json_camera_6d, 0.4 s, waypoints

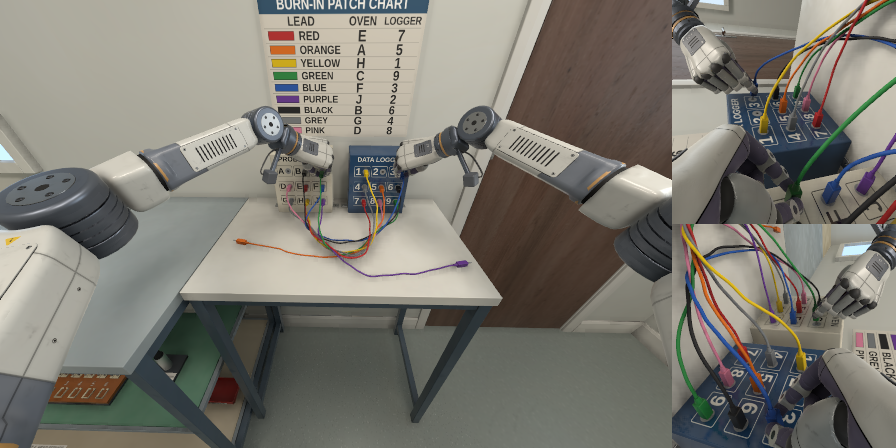R 191 -144 648, -2 18 98, -100 2 -3, 1, tips 16 35 124, 16 56 126, 6 45 63, -11 43 56, -22 42 51. L -42 -149 652, 5 19 98, -100 -5 6, 0, tips 17 -36 124, 16 -57 126, 7 -45 63, -10 -43 56, -22 -42 51. Base. Head 0 34. Camera 400, 0 -83 -56
{"right": {"position": [0.191, -0.144, 0.648], "rotation": [0.029, 0.983, -0.182, -0.999, 0.025, -0.025], "gripper": 0.001, "thumb": [0.016, 0.035, 0.124], "index": [0.016, 0.056, 0.126], "middle": [0.006, 0.045, 0.063], "ring": [-0.011, 0.043, 0.056], "little": [-0.022, 0.042, 0.051]}, "left": {"position": [-0.042, -0.149, 0.652], "rotation": [-0.056, 0.982, -0.183, -0.997, -0.045, 0.063], "gripper": 0.000, "thumb": [0.017, -0.036, 0.124], "index": [0.016, -0.057, 0.126], "middle": [0.007, -0.045, 0.063], "ring": [-0.010, -0.043, 0.056], "little": [-0.022, -0.042, 0.051]}, "base": [0.000, 0.000, 0.000], "head": [0.001, 0.599]}

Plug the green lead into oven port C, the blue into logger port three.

{"right": {"position": [0.194, -0.149, 0.655], "rotation": [0.044, 0.982, -0.181, -0.998, 0.036, -0.043], "gripper": 0.000, "thumb": [0.019, 0.067, 0.109], "index": [0.023, 0.022, 0.108], "middle": [0.006, 0.045, 0.063], "ring": [-0.010, 0.043, 0.056], "little": [-0.022, 0.042, 0.051]}, "left": {"position": [-0.044, -0.152, 0.661], "rotation": [-0.064, 0.981, -0.182, -0.996, -0.052, 0.073], "gripper": 0.000, "thumb": [0.019, -0.067, 0.109], "index": [0.022, -0.025, 0.109], "middle": [0.007, -0.045, 0.063], "ring": [-0.011, -0.042, 0.056], "little": [-0.021, -0.042, 0.052]}, "base": [0.000, 0.000, 0.000], "head": [-0.001, 0.600]}
